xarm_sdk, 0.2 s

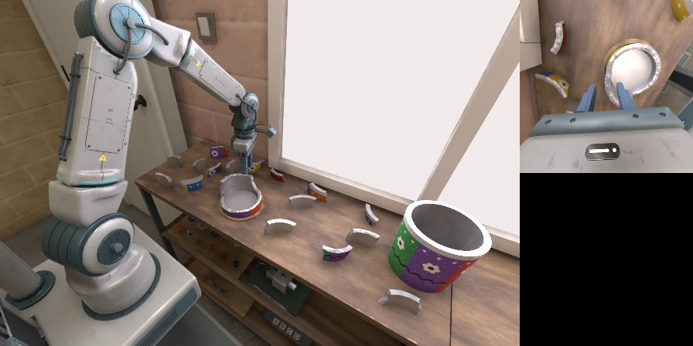R 526 14 109, -5 -1 -100, -92 -39 5, 38. Camera 35 -432 579, 63 50 -60, 61 -80 -2
arm.set_servo_cartesian([526.4, 14.0, 109.2, 177.2, 0.3, -67.1])
arm.set_gripper_position(292)

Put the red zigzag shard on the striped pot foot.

arm.set_servo_cartesian([548.8, 2.3, 116.1, 180.2, 1.4, -73.1])
